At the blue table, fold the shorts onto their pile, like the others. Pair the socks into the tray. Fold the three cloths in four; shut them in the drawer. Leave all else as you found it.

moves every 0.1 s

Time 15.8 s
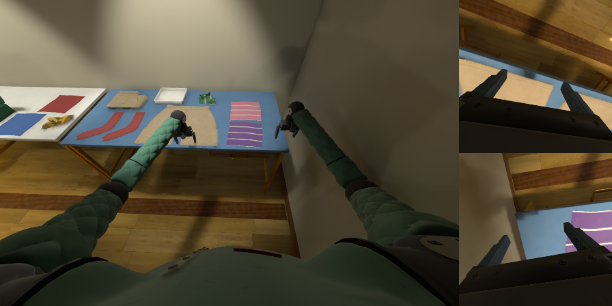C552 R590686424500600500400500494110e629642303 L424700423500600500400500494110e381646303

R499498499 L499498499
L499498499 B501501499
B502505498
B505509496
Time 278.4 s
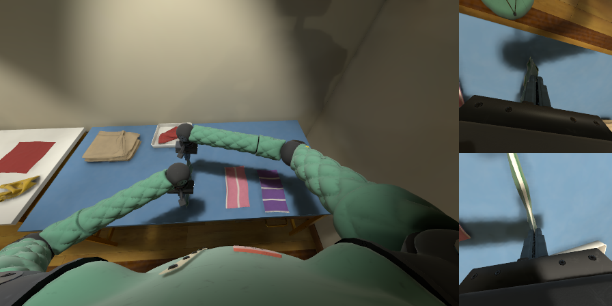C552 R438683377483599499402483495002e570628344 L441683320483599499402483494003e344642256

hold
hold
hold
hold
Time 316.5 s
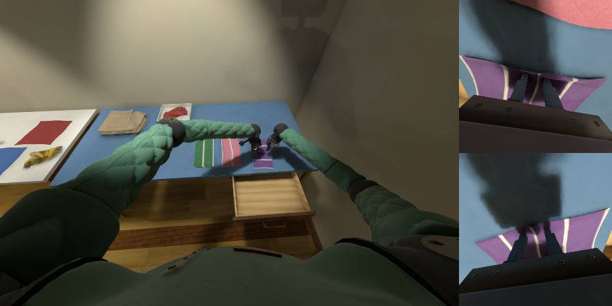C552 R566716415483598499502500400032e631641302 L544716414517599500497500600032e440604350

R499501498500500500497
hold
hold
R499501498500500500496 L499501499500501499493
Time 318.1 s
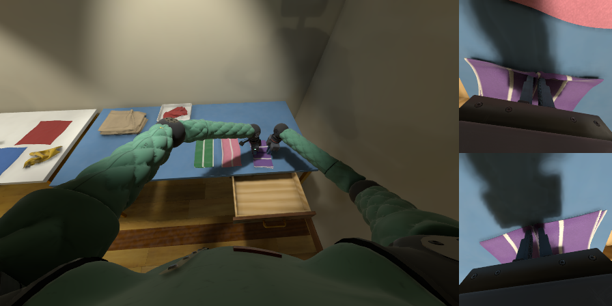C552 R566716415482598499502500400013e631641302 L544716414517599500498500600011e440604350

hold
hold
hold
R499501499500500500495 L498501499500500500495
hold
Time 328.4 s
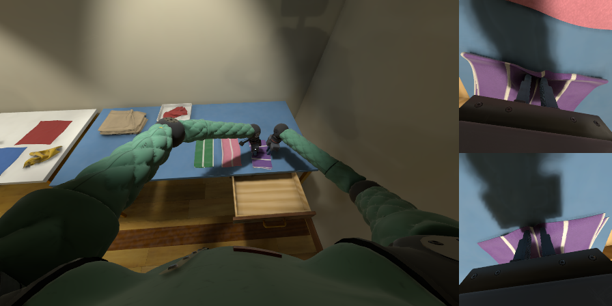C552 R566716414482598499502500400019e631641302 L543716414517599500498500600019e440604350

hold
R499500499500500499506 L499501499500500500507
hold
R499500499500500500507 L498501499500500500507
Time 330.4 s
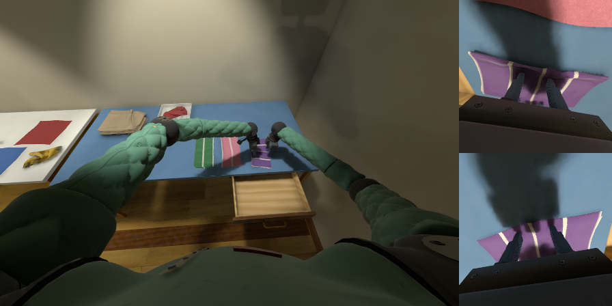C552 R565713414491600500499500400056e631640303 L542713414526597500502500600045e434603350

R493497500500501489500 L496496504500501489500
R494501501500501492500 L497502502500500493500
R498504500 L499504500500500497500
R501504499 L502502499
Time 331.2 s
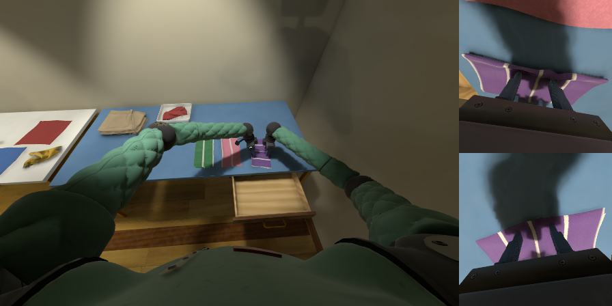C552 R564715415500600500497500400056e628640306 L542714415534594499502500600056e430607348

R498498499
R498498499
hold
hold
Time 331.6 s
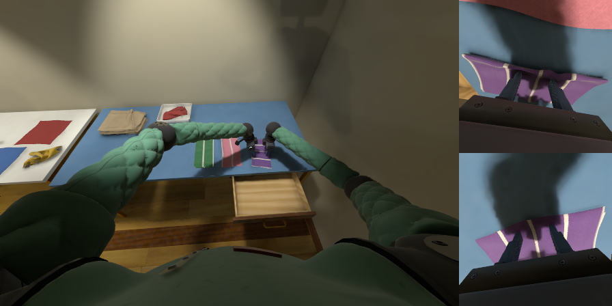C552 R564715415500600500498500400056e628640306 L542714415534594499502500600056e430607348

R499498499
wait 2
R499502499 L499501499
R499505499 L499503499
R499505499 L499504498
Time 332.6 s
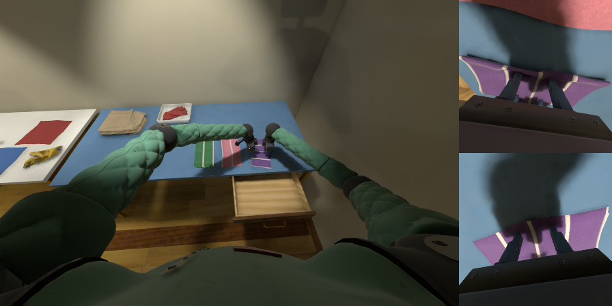C552 R564717415500600500498500400056e627641307 L543716416534594499502500600056e431609348

R499503499500500500495 L499502499500500500495
hold
hold
R499503499500500500497
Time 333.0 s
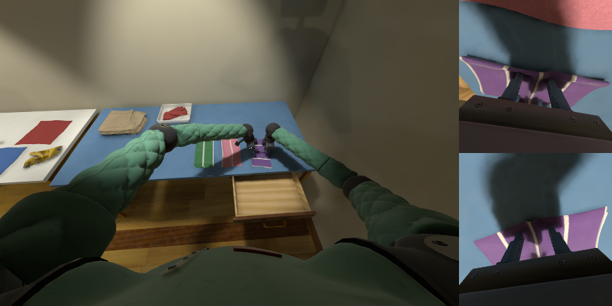C552 R564717416500600500498500400048e627641307 L543716416534594499502500600051e432609348

R500503498500500500490
hold
R500503498500500500509
hold
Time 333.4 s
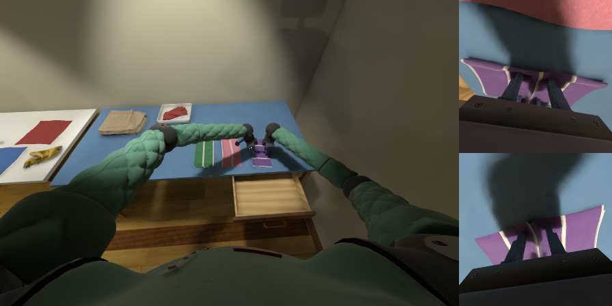C552 R564717416500600500498500400046e627641307 L543716416534594499502500600051e432609348

hold
R499503498
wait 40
R499503498500500500495 L498502498500500500494
hold
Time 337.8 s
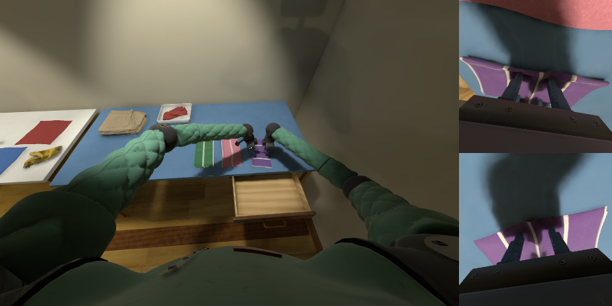C552 R564717416500600500498500400046e627641307 L543716416534594499502500600051e432609348

hold
hold
R500503498500500499494 L499502499500500500494
hold
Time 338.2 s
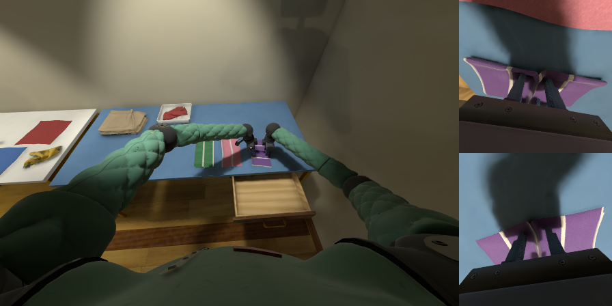C552 R564717416500600500498500400039e627641307 L542716416535594499502500600039e431609348

R500503498500500500500
R500503498500500500495 L498502498500500501495
hold
R499503498500500500497 L499502498500500500497
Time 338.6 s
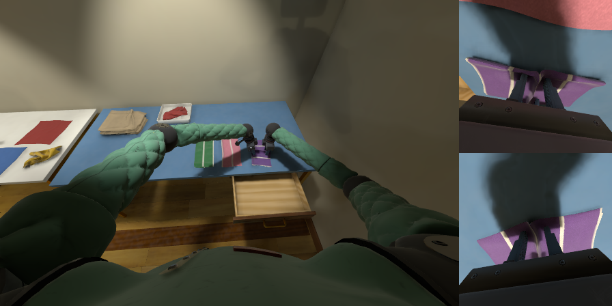C552 R564717416500600500498500400034e627640307 L543716416534594499502500600034e432609348

hold
R499503498500500500497 L498502498500500500497
hold
R499503498500500500497
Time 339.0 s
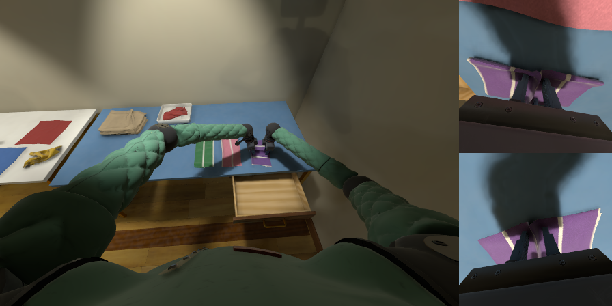C552 R564717416500600500498500400029e627641307 L542716416534594499502500600029e432609348

hold
hold
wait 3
R500503498500500499503
hold
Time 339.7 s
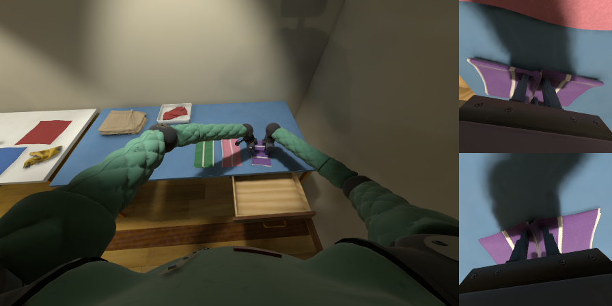C552 R564717416500600500498500400029e627640307 L542716416534594499502500600029e432609348

hold
R499503498500500500497
hold
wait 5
R499503498500501500503
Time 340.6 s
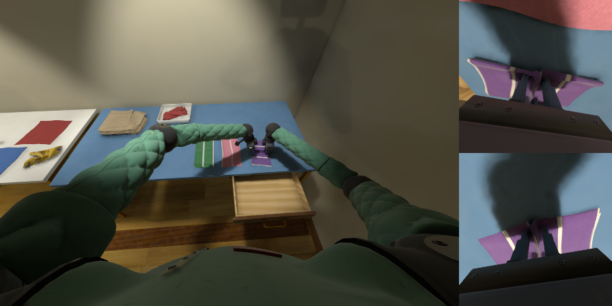C552 R564717416500600500498500400026e627640307 L542716416534594499502500600029e431609348

hold
hold
hold
R499503498500500500497
hold
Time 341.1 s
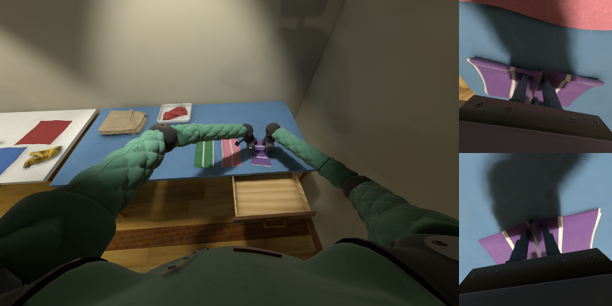C552 R564717416500600500498500400029e627641307 L542716416534594499502500600029e431609348

hold
hold
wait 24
R500503498500500500496 L499502498500500500494
hold
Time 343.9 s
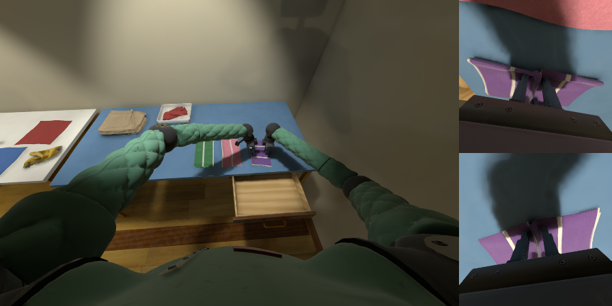C552 R564717416500600500498500400025e627641307 L543716416535594499502500600028e431609348

hold
hold
R499503498500500500494 L498502498500500501494
hold
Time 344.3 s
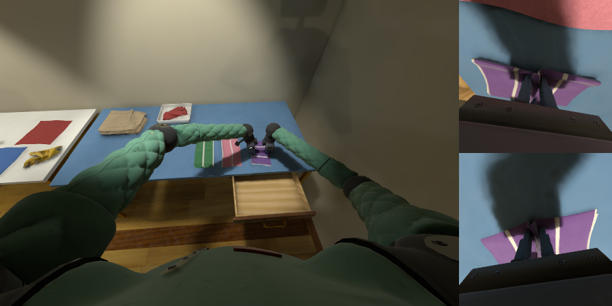C552 R564717416499600500498500400017e627641307 L543716416534594499502500600017e432609348

L498502498500500500500
hold
R499503498500500499494 L498502498500500500494
hold
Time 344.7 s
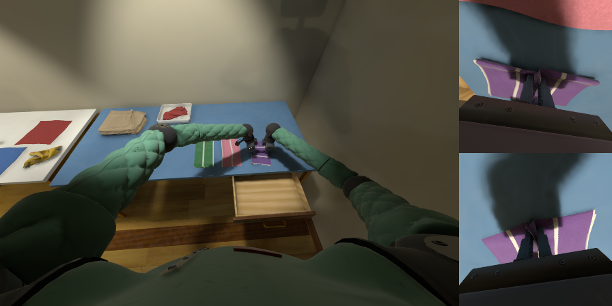C552 R564717416500600500498500400011e627641307 L542716416534594499502500600012e431609348

hold
hold
R500503498500500500497 L499502499500500500497
R500503498500500500504 L499502499500500500497
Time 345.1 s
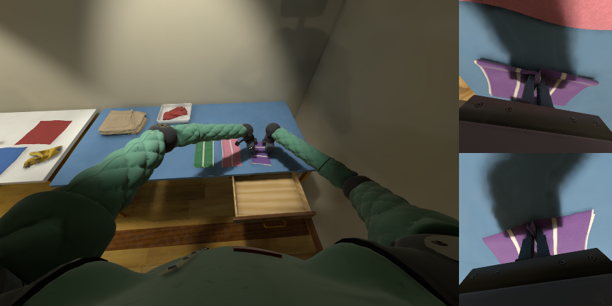C552 R564717415500600500498500400006e627641307 L543716416535594499502500600008e431609348

L498502498500500500497
R499503499500500500490
hold
hold
hold
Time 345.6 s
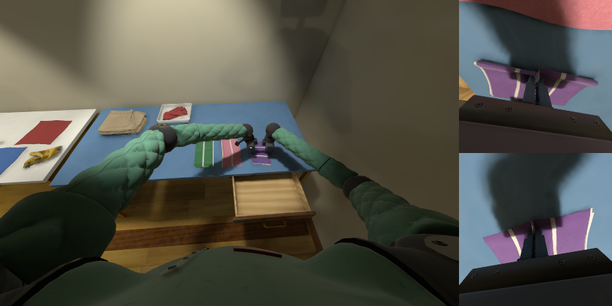C552 R564717416499600500498500400003e627641307 L542716416535594499502500600004e431609348

L499502498500500501490
hold
hold
hold
L498502498
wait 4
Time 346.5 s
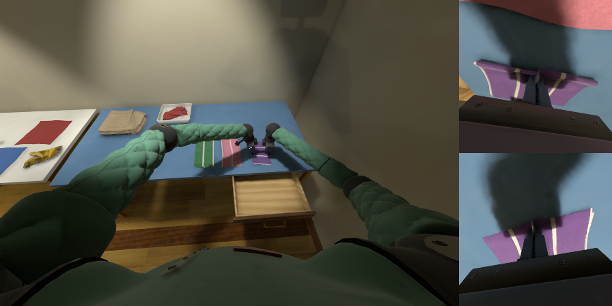C552 R564717416499600500498500400003e627641307 L543716416534594499502500600004e432609348

R500496498 L498495498e507500500
R500487498 L498488498e504495502
R499475499 L499476498e500490504
R499465499 L499467498e497487505
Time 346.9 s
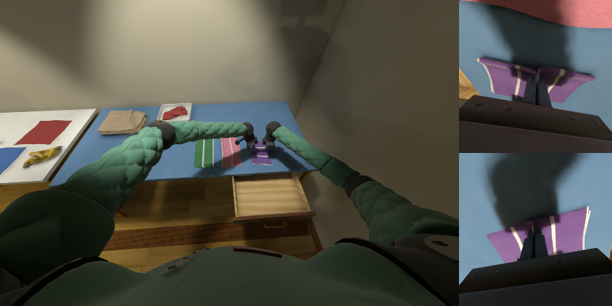C552 R564712415500600500498500400003e629639306 L542711415534594499502500600004e429605348

R500461499 L499463498e498486506
R500461498 L499463497e498486506
R501463495 L501464494500499500500e498486505
R503467491501499500500 L503467490501499500500e498486505
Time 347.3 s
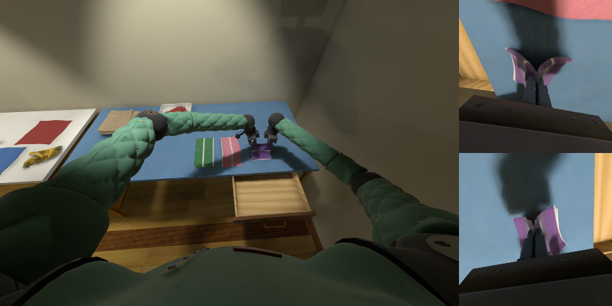C552 R564696414500600501498501400003e633635307 L543696414534594500502500600004e424596352

R507472484502498500500 L506472483502499501500
R509479478502498500500 L508478476503498502500
R512482474503498500500 L511482471504497502500
R513485472504497500500 L512486469504497502500
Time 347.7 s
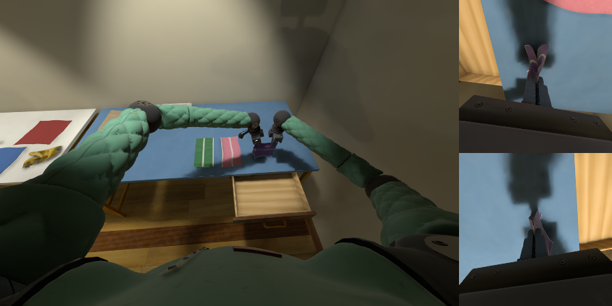C552 R567687407500600504500504400003e643631300 L546687407532595504499496600004e420588354

R513490469504497500500 L513490468503498502500e510494503
R514494469503498500500 L514494468503498501500e511496502
R515498470502499500500 L514498469503499501500e513501501
R515500470503499500500 L515500468503499501500e514504500
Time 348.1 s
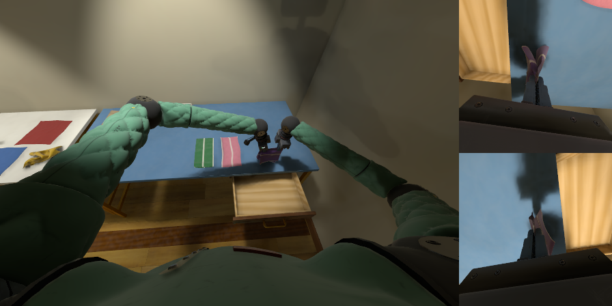C552 R574684394499600509504509401003e654627290 L553684393530595511496490599004e422585356

R515500469503499500500 L514500468502499501500e515505500
R516500469503499500500 L515499468502499500500e515505500
R515500469502499500500 L515500468503499500500e517506500
R515500469502499500500 L515501468503499501500
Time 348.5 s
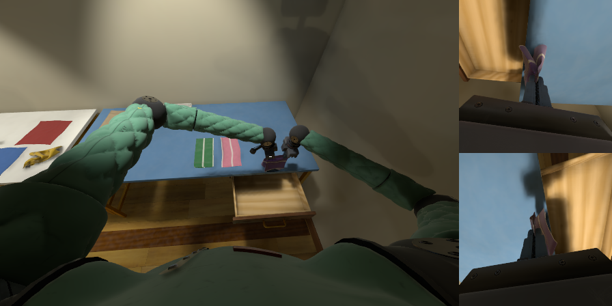C552 R581684381499599514505514401003e664621278 L559685380529595515495486599004e426586356

R516502471503499500500 L516503469503499501500
R518507473503499500500 L517506472503499501500
R520513478503499500500 L519513478503499500500
R522519484 L521519484503500500500
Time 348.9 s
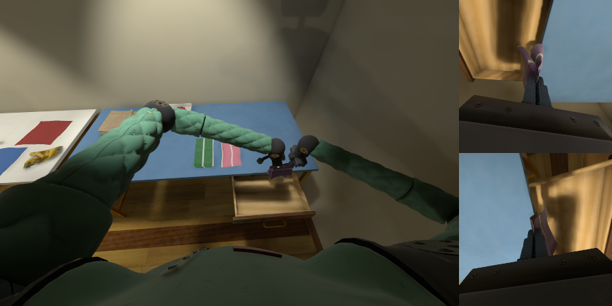C552 R589688370498598518507518402003e672613267 L567688368528594519493482598004e434590355

R522523489502500500500 L522523488e531518494
R521523491 L520523491502500500500
R517519493502500500500 L516519494
R511512495 L511513495
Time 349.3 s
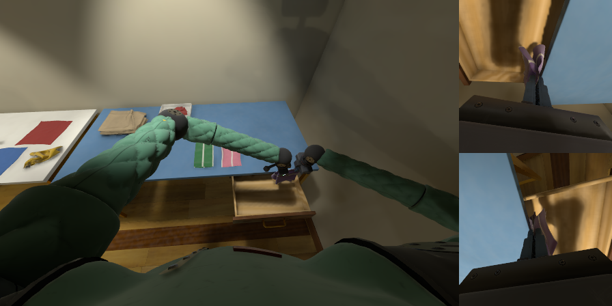C552 R597697367498598520507520402003e675610261 L575697365528594521494480598004e444597353

R506506496 L505505497501500500500
hold
hold
L498499499
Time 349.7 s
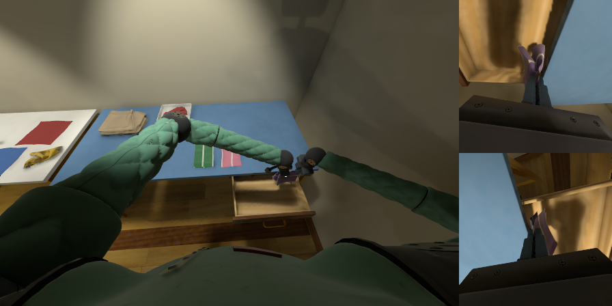C552 R599700366498598521507521402003e676609260 L577700364528594522494479598004e445599352

hold
hold
hold
hold
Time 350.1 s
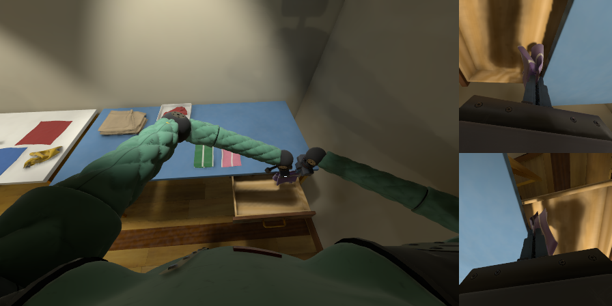C552 R599700366498598521507521402003e676609260 L577700364528594522494479598004e445599352

hold
hold
hold
hold
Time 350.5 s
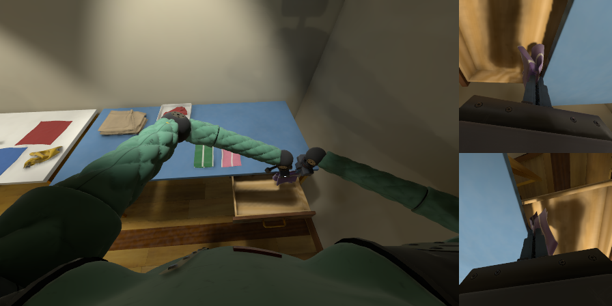C552 R599700366498598521507521402003e676609260 L577700364528594522494479598004e445599352

hold
hold
hold
hold
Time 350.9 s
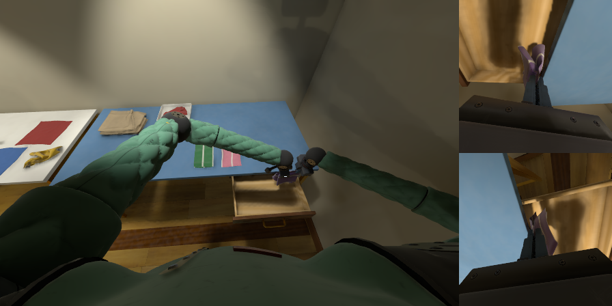C552 R599700366498598521507521402003e676609260 L577700364528594522494479598004e445599352

hold
hold
R500503502504500500500 L499503501504500500500
R501509504507500500500 L500509504507500501500
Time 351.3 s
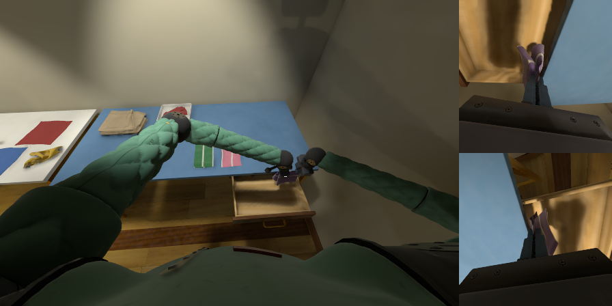C552 R599701366498597522507523403003e676609260 L578701365528593523494478597004e446599352

R502515507511500500500 L501516507511499501500
R503519508514500500500 L502519509514499501500e518512493
R502521507514500501500 L502521507515500501500
R502522504512500501500 L502521504513500501500
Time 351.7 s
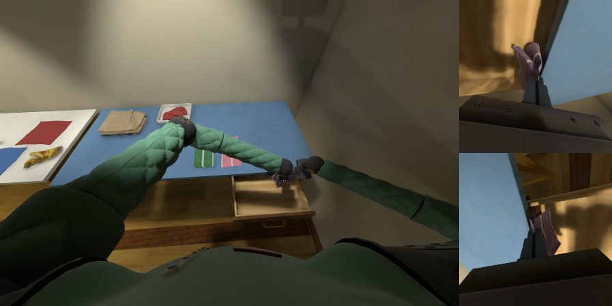C552 R600708369497593537506537407003e675613255 L579708368527589537494463593004e451604350

R502519495509500500500 L501519495508500501500
R502515487506500500500 L501516487505500500500
R501512481 L501512480
R501510477 L500509478e510511493
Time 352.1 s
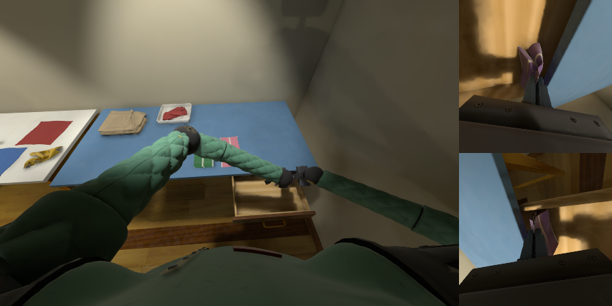C552 R601717366496588547506547412003e674616250 L580717364526584547494453588004e453611346

R501509476 L500509476e510510493
R501509476 L501510476e509512492
R501510476 L500511477e509513492
R501510476 L500510477
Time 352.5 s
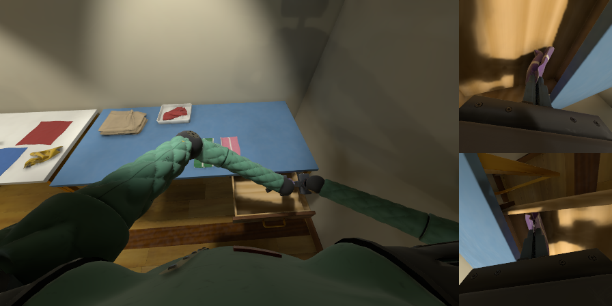C552 R602722356496588547506547412003e676614245 L580722354526584547494453588004e455615344

R501510477 L500510477
R501510477 L500510476
R501510477 L500509477
R501510477 L501509476e504520486
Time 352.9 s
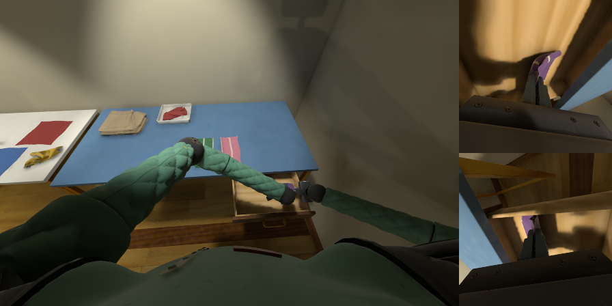C552 R602726348496588547506547412003e677613240 L581726346526585546494453588004e456621340

R501510476 L501510476e500527482
R501509477 L500510477e501524483
R500507481 L500508481
R500504486 L500505487
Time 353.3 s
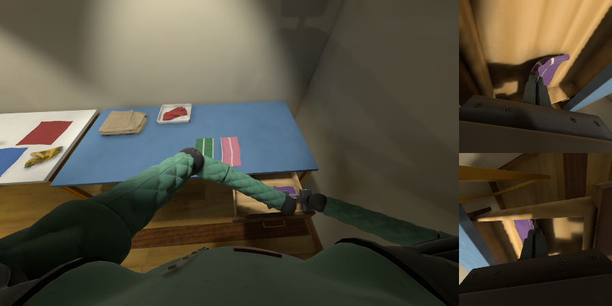C552 R603731338496588547506547412003e677613236 L582731336526584546494453588004e456630335

R500502493 L499502493
hold
hold
R499498499
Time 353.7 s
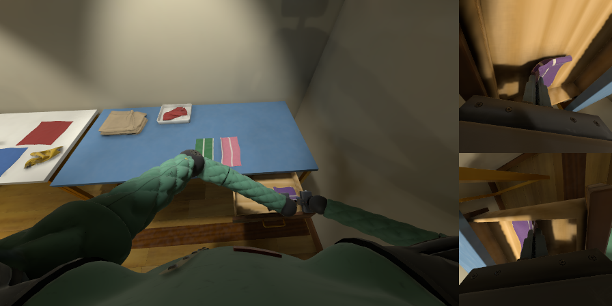C552 R603732336496588547506547412003e677613235 L582732334526585546494453588004e456631334

hold
hold
R500498499
R501498499
hold
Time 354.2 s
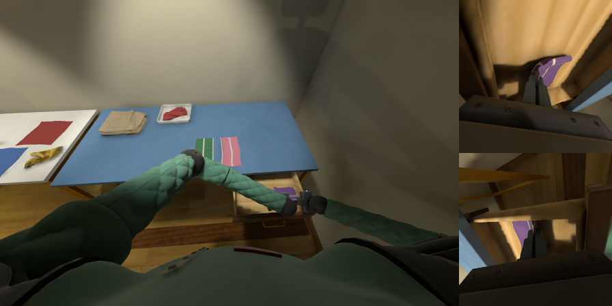C552 R603732336496588547506547412003e677613235 L582732334527584546494453588004e456631334

hold
hold
R500498498500500500510 L499499499500500500510
R500498498500500500519 L499499498500500500518
R500498497 L498498498
